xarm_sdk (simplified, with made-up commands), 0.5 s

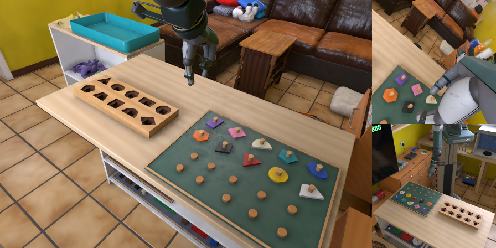R 341 -347 293, 0 0 -100, 60 -80 0, 21, tips 15 22 124, 15 72 125, 6 43 74. Base. Camera -133 -208 559, 74 -18 -64, -20 -98 5
arm.set_servo_cartesian([341.4, -347.4, 293.5, 179.9, -0.1, 36.9])
arm.set_gripper_position(185)
arm.move_thumb(15.4, 21.7, 124.5)
arm.move_index(15.3, 71.8, 125.4)
arm.move_middle(6.1, 43.2, 74.4)
base.move(0.0, 0.0, 0.0)

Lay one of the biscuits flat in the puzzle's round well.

arm.set_servo_cartesian([341.4, -347.6, 265.0, 179.9, 0.0, 36.9])
arm.move_thumb(15.2, 21.8, 124.5)
arm.move_index(15.2, 72.1, 125.4)
arm.move_middle(6.1, 43.3, 75.0)
base.move(0.3, 0.0, 0.0)
